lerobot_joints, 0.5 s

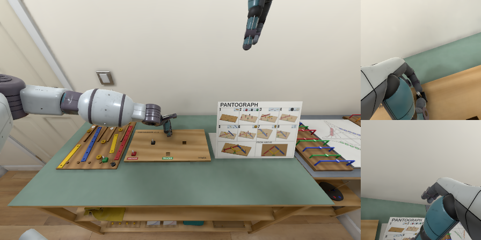R joints 138 29 -74 101 77 -105 74, 689 -14 528, 0 0 -100, 99 -11 0, 119, tips 21 -14 152, 30 130 154, 6 130 155. L joints 120 63 -116 118 43 -58 105, 692 282 26, 4 -25 -97, -89 -44 8, 7, tips 25 -37 134, 28 -73 136, 9 -56 78. Torso joints 453. Base. Camera 209 30 571, 73 27 -63, 35 -94 0
{"right_j1.pos": 137.7, "right_j2.pos": 29.3, "right_j3.pos": -73.8, "right_j4.pos": 101.4, "right_j5.pos": 77.3, "right_j6.pos": -104.6, "right_j7.pos": 73.8, "right_grip.pos": 100, "right_thumb_x.pos": 21.3, "right_thumb_y.pos": -13.6, "right_thumb_z.pos": 151.9, "right_index_x.pos": 29.9, "right_index_y.pos": 129.6, "right_index_z.pos": 153.6, "right_middle_x.pos": 5.8, "right_middle_y.pos": 130.3, "right_middle_z.pos": 154.5, "left_j1.pos": 119.8, "left_j2.pos": 63.3, "left_j3.pos": -116.2, "left_j4.pos": 118.1, "left_j5.pos": 43.4, "left_j6.pos": -57.8, "left_j7.pos": 104.6, "left_grip.pos": 6, "left_thumb_x.pos": 25.0, "left_thumb_y.pos": -37.2, "left_thumb_z.pos": 133.7, "left_index_x.pos": 28.2, "left_index_y.pos": -72.9, "left_index_z.pos": 136.3, "left_middle_x.pos": 8.7, "left_middle_y.pos": -55.7, "left_middle_z.pos": 78.1, "t1.pos": 453.2, "forward.pos": 0.0, "left.pos": 0.0, "turn_left.pos": 0.0}

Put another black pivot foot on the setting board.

{"right_j1.pos": 137.7, "right_j2.pos": 29.2, "right_j3.pos": -73.9, "right_j4.pos": 101.2, "right_j5.pos": 77.3, "right_j6.pos": -104.6, "right_j7.pos": 73.8, "right_grip.pos": 100, "right_thumb_x.pos": 21.2, "right_thumb_y.pos": -13.5, "right_thumb_z.pos": 151.9, "right_index_x.pos": 30.0, "right_index_y.pos": 129.5, "right_index_z.pos": 153.6, "right_middle_x.pos": 5.7, "right_middle_y.pos": 130.2, "right_middle_z.pos": 154.5, "left_j1.pos": 119.3, "left_j2.pos": 64.7, "left_j3.pos": -115.4, "left_j4.pos": 115.6, "left_j5.pos": 49.8, "left_j6.pos": -52.2, "left_j7.pos": 101.0, "left_grip.pos": 0, "left_thumb_x.pos": 27.0, "left_thumb_y.pos": -52.1, "left_thumb_z.pos": 126.8, "left_index_x.pos": 29.8, "left_index_y.pos": -58.7, "left_index_z.pos": 128.4, "left_middle_x.pos": 8.7, "left_middle_y.pos": -55.7, "left_middle_z.pos": 78.0, "t1.pos": 453.1, "forward.pos": -0.1, "left.pos": 0.0, "turn_left.pos": 0.0}
